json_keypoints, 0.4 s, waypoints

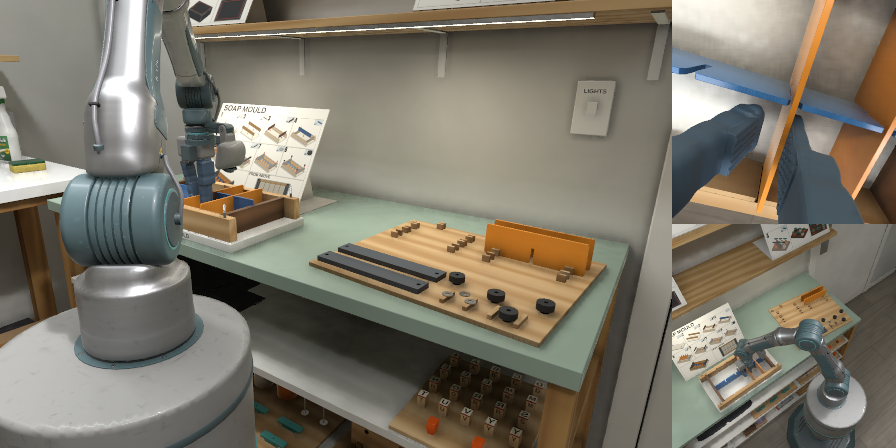R 474 200 69, 0 -1 -100, -25 -97 1, 18. Base. Camera -437 -474 359, 89 34 -30, 35 -94 1
{"arm": {"points": [474.5, 201.2, 188.7, 478.9, 218.8, 68.5, 469.4, 182.0, 68.8]}, "base": [0.0, 0.0, 0.000]}

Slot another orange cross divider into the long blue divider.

{"arm": {"points": [478.0, 191.9, 228.7, 482.5, 209.5, 108.5, 472.9, 172.7, 108.8]}, "base": [0.5, -0.1, 0.000]}
